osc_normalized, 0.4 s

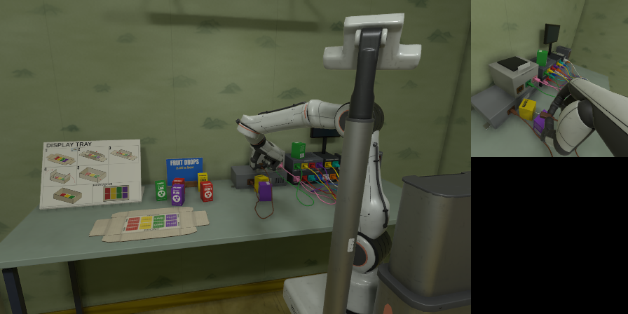R 621 131 981, 41 10 -91, 23 -97 0, 0, tips 25 53 152, 26 81 156, 9 64 89, -14 61 79, -31 59 72. Base. Camera -556 524 1391, 94 -22 -27, -22 -97 1

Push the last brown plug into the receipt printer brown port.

[0.281, -0.307, -0.078, -0.008, -0.009, -0.295, 1.00, 0.000, 0.000, 0.000, 0.000, 0.000, 0.000, 0.000, 0.000, 0.000, 0.000, 0.000, 0.000, 0.000, 0.000, 0.000, 0.000, 0.000, 0.000]
